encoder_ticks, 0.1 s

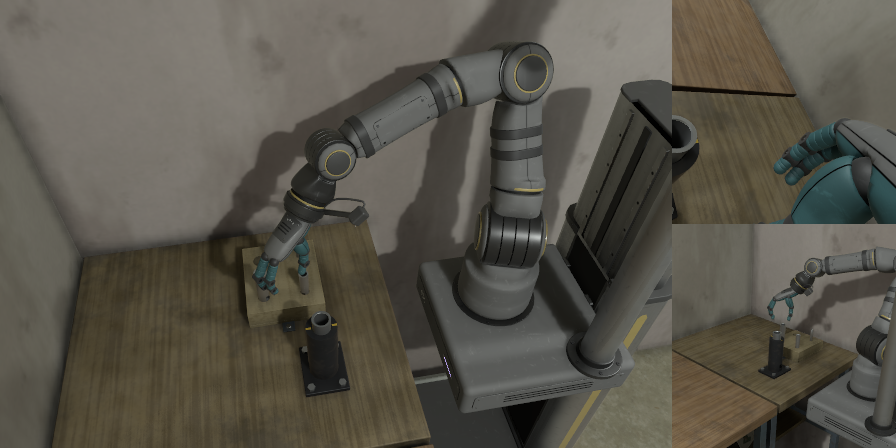R joints 109 29 113 121 -14 38 -23, 436 13 998, 0 1 -100, 86 50 0, 45, tips 13 11 105, 18 68 105, 3 68 106. Torso joints 492. Camera 448 609 1724, -11 -69 -71, -99 17 -1
3286,2383,3330,3429,1894,2478,1785,45,13,11,105,18,68,105,3,68,106,492

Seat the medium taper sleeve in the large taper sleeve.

3262,2320,3244,3407,1917,2431,1812,45,13,10,105,18,68,105,3,69,106,492
